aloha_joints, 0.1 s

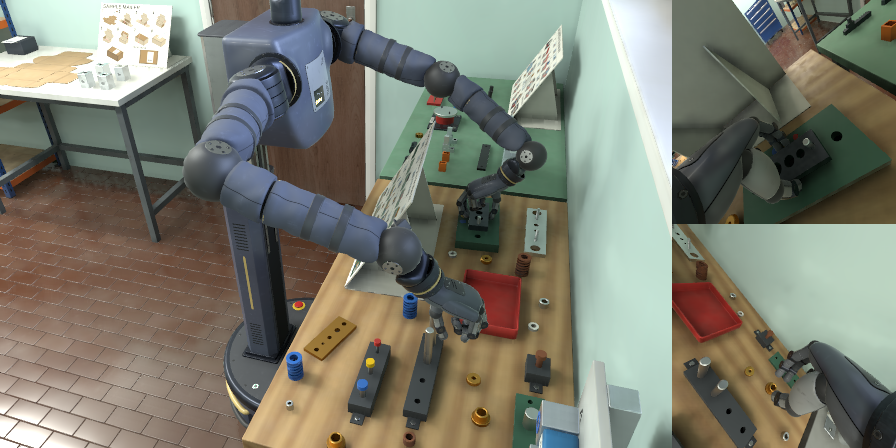R joints 102 81 -120 86 109 -37 -26, 528 -502 973, 0 0 -100, 94 33 0, 19, tips 15 30 125, 24 64 126, 6 64 125, -10 40 66, -21 39 60. L joints 74 2 -109 34 118 -98 -148, 525 94 841, -2 0 -100, 100 5 -2, 51, tips 15 -11 124, 24 -77 125, 6 -76 126, -10 -43 56, -22 -42 50. Torso joints 760. Base. Camera 563 -1204 1672, -27 78 -56, 95 30 -4
[1.286, 0.042, -1.909, 0.594, 2.066, -1.703, -2.577, 0.53, 0.015, -0.011, 0.124, 0.024, -0.077, 0.125, 0.006, -0.076, 0.126, -0.010, -0.043, 0.056, -0.022, -0.042, 0.050, 1.779, 1.414, -2.101, 1.494, 1.906, -0.640, -0.451, 0.20, 0.015, 0.030, 0.125, 0.024, 0.064, 0.126, 0.006, 0.064, 0.125, -0.010, 0.040, 0.066, -0.021, 0.039, 0.060, 0.760, 0.000, 0.000, 0.000]

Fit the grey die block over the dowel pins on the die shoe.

[1.286, 0.043, -1.909, 0.596, 2.066, -1.702, -2.576, 0.62, 0.015, -0.008, 0.124, 0.024, -0.082, 0.125, 0.006, -0.083, 0.126, -0.010, -0.042, 0.060, -0.022, -0.041, 0.053, 1.779, 1.414, -2.100, 1.494, 1.906, -0.641, -0.450, 0.20, 0.015, 0.029, 0.125, 0.024, 0.064, 0.126, 0.006, 0.065, 0.125, -0.010, 0.040, 0.066, -0.021, 0.039, 0.060, 0.760, 0.000, 0.000, 0.000]
